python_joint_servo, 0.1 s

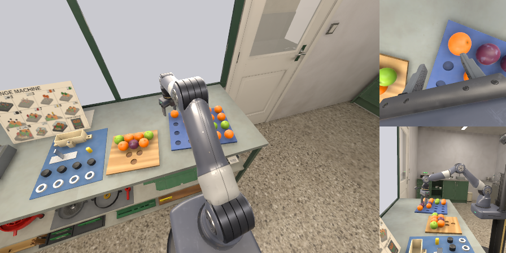R joints -5 60 46 2 70 -23, 688 60 101, 7 4 -100, 46 -89 0, 70. Torso joints 530. Base. Camera 17 131 703, 63 -19 -75, -29 -96 0
arm.servo_j([-0.083, 1.043, 0.804, 0.033, 1.225, -0.410])
arm.gripper.move(0.070)
torso.move(0.530)
base.move(0.000, 0.000, 0.000)

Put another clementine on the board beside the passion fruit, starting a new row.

arm.servo_j([-0.033, 1.116, 0.677, 0.043, 1.273, -0.469])
